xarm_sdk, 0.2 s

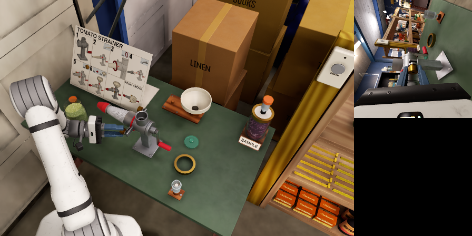R 477 6 151, 13 -98 -13, -24 10 -97, 24. Camera -137 -260 1111, 59 4 -81, 9 -100 2
arm.set_servo_cartesian([477.3, 6.5, 151.4, -97.8, -12.6, -170.6])
arm.set_gripper_position(185)

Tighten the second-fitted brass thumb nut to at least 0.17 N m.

arm.set_servo_cartesian([476.4, 7.1, 151.0, -97.6, -12.3, -170.7])
arm.set_gripper_position(137)
